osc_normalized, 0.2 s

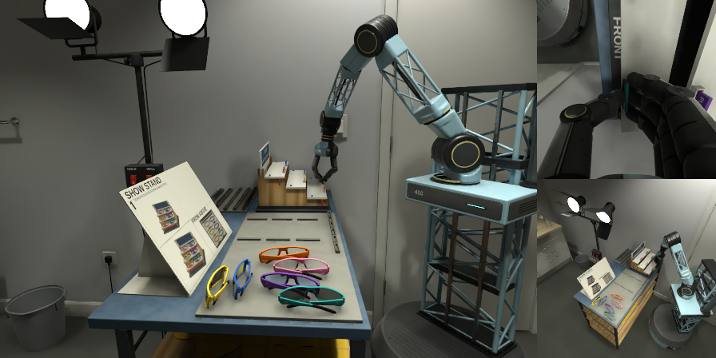R 220 -558 98, 9 -8 -99, 79 -60 12, 0, tips 0 -13 176, 30 9 178, 0 10 178, -30 10 177. Base. Camera 1227 709 452, -47 -85 -22, -87 49 -3

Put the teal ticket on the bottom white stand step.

[0.000, 0.000, 0.000, 0.000, 0.000, 0.000, 0.97, 0.000, -0.055, 0.018, 0.000, 0.025, 0.009, 0.000, 0.056, 0.019, 0.000, 0.023, 0.004, 0.000, 0.000, 0.000]
